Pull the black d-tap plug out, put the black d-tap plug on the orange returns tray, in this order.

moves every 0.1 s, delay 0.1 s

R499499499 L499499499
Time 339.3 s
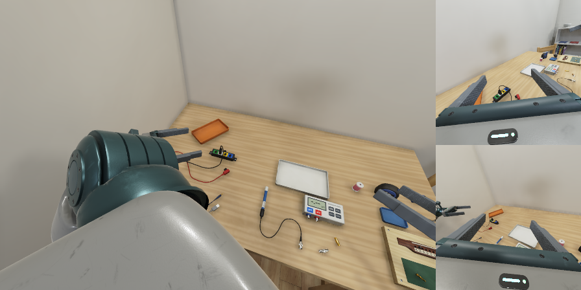C549 R613604306460526588588538529128e614630179 L481626367588521543545495411128e414635257

L501505504497497503500
L505513513493493507500
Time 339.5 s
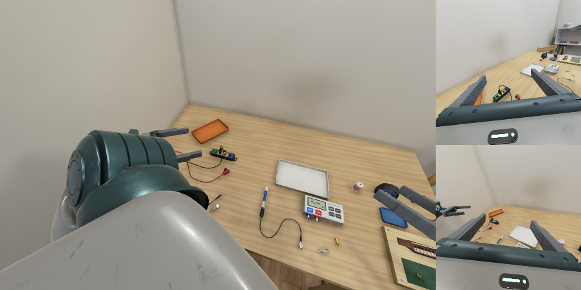C549 R613604306460526588588538529128e614630179 L481626368588521543545495411128e414635257

L508519519490490510500
L510521522488488512500
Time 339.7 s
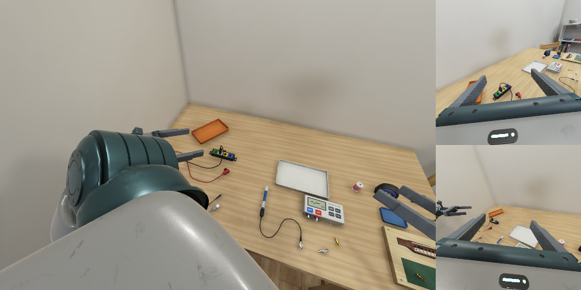C549 R613604306460526588588538529128e614630179 L483629370584528546549493413128e413634258

L510522521487488512500
L511521520487487512487
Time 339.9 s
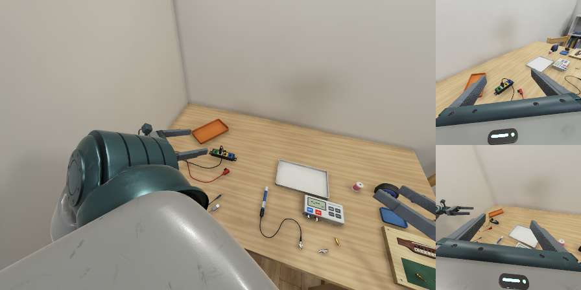C549 R613604306460526588588538529128e614630179 L485633374579538549556490418128e411634262

L512521519488487512500e518517534
L512521519488487513481e533526537
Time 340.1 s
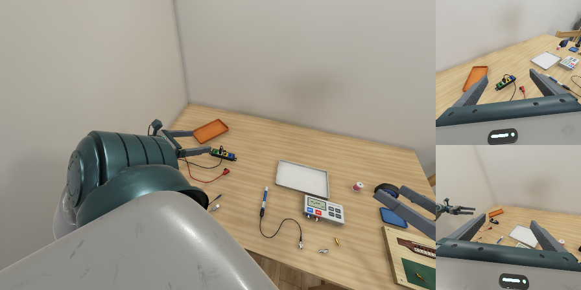C549 R613604306460526588588538529128e614630179 L487637378572547552563488424115e411635267

L513520518488487513500e548532540
L513519517488487513500e567536541
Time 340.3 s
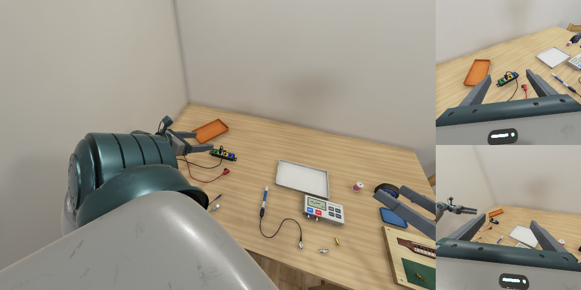C549 R613604306460526588588538529128e614630179 L489641382563556553570487430100e416639273

L514518516488488512486e585537541
L515519514487488512500e593531541
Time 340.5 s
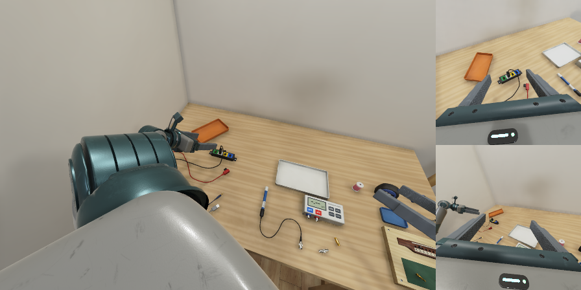C549 R613604306460526588588538529128e614630179 L492645385555565553576488436087e427646280

L516519513486488513485e591522540
L517519512486487513500e583512538
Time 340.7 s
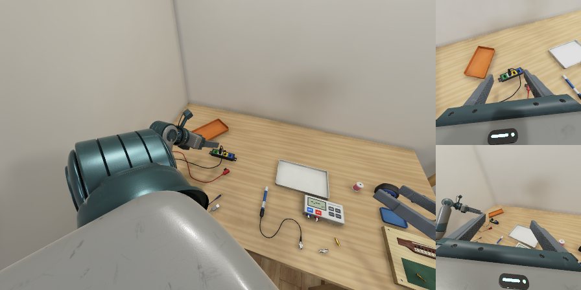C549 R613604306460526588588538529128e614630179 L494648388546572552582489443073e443652287

L518518511487487513491e574505535
L518518509487487513500e568500531
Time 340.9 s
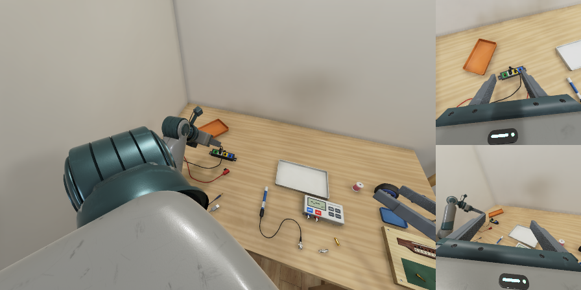C549 R612604306460526588588538529128e614630179 L497652390536580548587491451062e458655294

L517518509487488513500e562496527
L516520508487488513500e556493523
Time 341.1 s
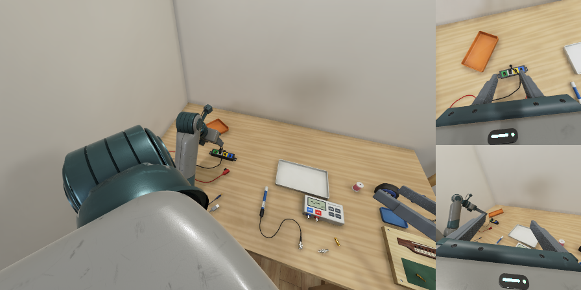C549 R612604306460526588588538529128e614630179 L501655392526586544591494459062e470655300

L512517506489490510500e543493517
L506509503494494506500e524496510
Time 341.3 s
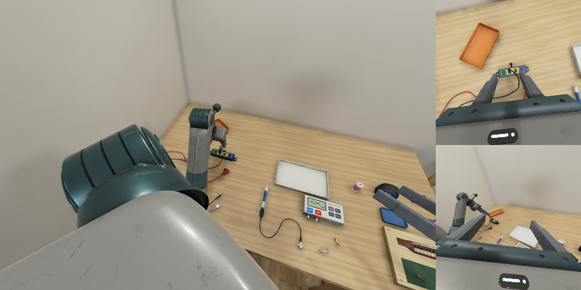C549 R612604306460526588588538529128e614630178 L504659394516591538594498466062e481654304

Le510498504
hold
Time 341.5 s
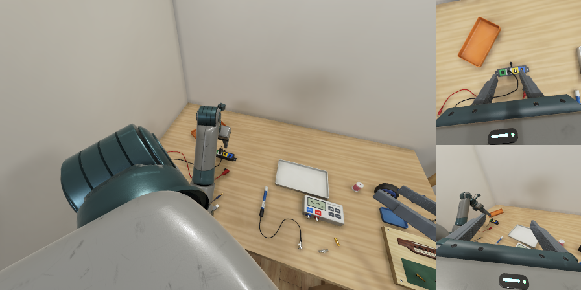C549 R612604306460526588588538529128e613630178 L504661394512593536595500469062e486653306

hold
hold
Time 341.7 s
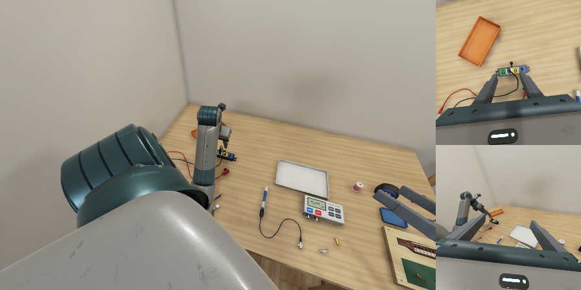C549 R612604306460526588588538529128e614630178 L504661394512593536595500469062e487653306

hold
L502512503e513500493
L503524507500501500500e526499486
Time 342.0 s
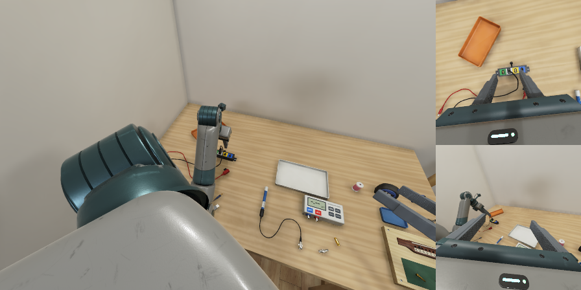C549 R612604306460526588588538529128e614630178 L504661394512593536595500469062e487653306

L504533510e534498483
R500499499 L503534510e535496484
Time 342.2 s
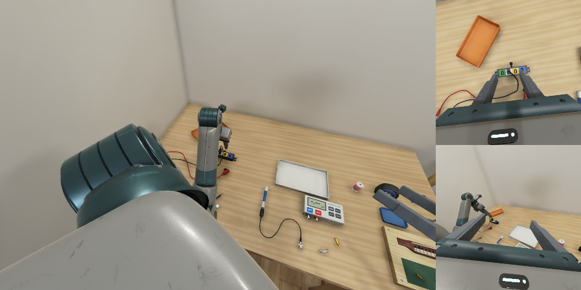C549 R612604306460526588588538529128e614630178 L505665395512593535595499469062e491653304

L503531508e532495486
L502527506e528495489
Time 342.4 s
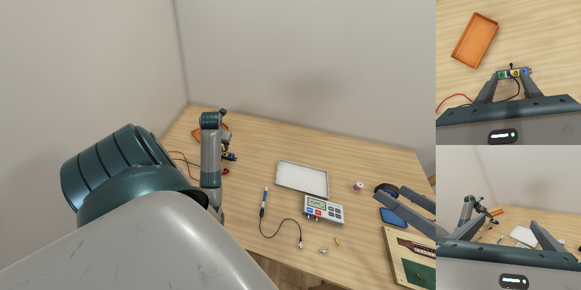C549 R612604306460526588588538529128e614630179 L506671398512593535595499468062e497652302

L501520505e522495492
L500515503e516496495
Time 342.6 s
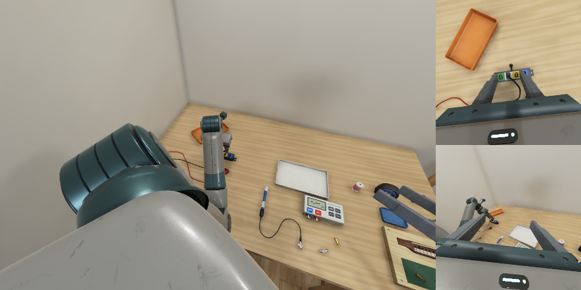C549 R612604306460526588588538529128e614630178 L507676399512593535595499468062e502651299

L500508502e510497497
hold
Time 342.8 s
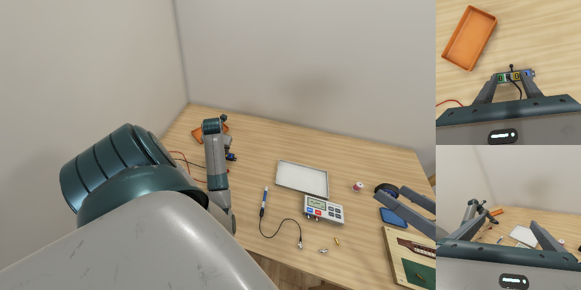C549 R612604306460526588588538529128e614630178 L507679400512593535595499468062e505651299

hold
L499500499500501500460
